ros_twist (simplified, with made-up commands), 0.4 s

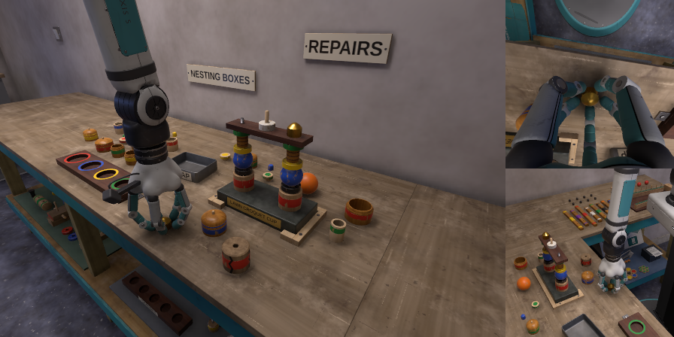R 392 97 17, 0 0 -100, 54 84 0, 34, tips 0 -23 146, 25 -8 146, 15 21 146, -15 21 146, -24 -8 146. Base. Camera 232 -396 387, 57 69 -45, 77 -64 -1

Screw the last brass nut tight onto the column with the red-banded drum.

twist: {linear: {x: 0.000, y: 0.000, z: 0.000}, angular: {x: 0.00, y: 0.00, z: 0.00}}
gripper: {position: 0.020}
thumb: {thumb_x: 0.000, thumb_y: 0.015, thumb_z: 0.000}
index: {index_x: -0.011, index_y: 0.005, index_z: 0.000}
middle: {middle_x: -0.010, middle_y: -0.010, middle_z: 0.000}
ring: {ring_x: 0.010, ring_y: -0.014, ring_z: 0.000}
little: {little_x: 0.014, little_y: 0.005, little_z: 0.000}
cmd_vel: {linear: {x: 0.000, y: 0.000}, angular: {z: 0.000}}
